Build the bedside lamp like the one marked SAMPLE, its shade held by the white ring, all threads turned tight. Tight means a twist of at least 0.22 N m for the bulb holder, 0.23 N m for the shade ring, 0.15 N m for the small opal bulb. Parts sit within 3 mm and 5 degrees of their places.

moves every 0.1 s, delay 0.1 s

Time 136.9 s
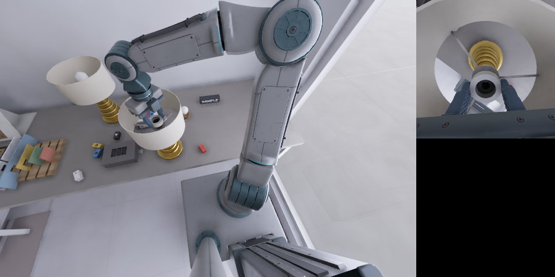C559 R450607332500600500553500585048e537532326 E488559

R500506500
R500511500
R500512500
R500508500
R500504500
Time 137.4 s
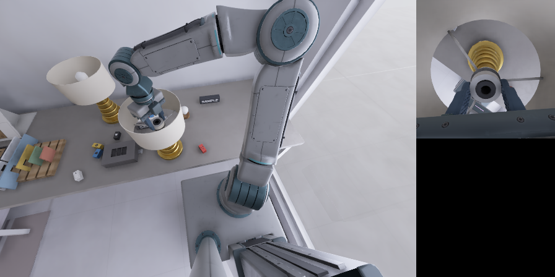C559 R450611332500600500553500585048e536533327 E488559

hold
hold
R500501500500523500500e495489483
R500501500500546500500
R500501500500558500500
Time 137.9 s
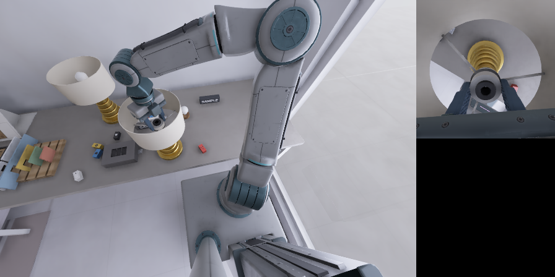C559 R450612333500600500576500565048e534529321 E488559

R500501500500559500497
R500501500500559500500
R500501500500559499500
R500501500500558499497
R500501500501558500500
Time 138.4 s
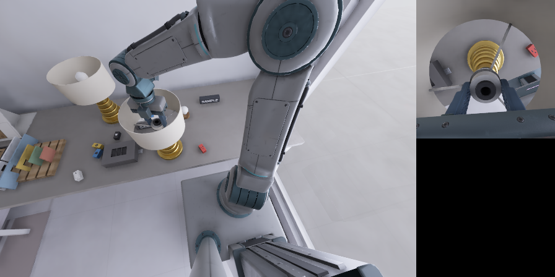C559 R450612333500600499595500468048e527522304 E488559

R500501500501559500500
R500501500500559499500
R500501500500558500500
R500501500500558500500
R500501500500559499500
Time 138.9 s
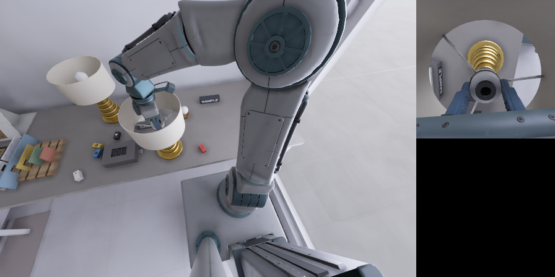C559 R450612333499600500531500405048e523520296 E488559

R499501500500559499497
R499501500500558500500
R499501500500558500500
R500501500500559500500
R500501500501559500497
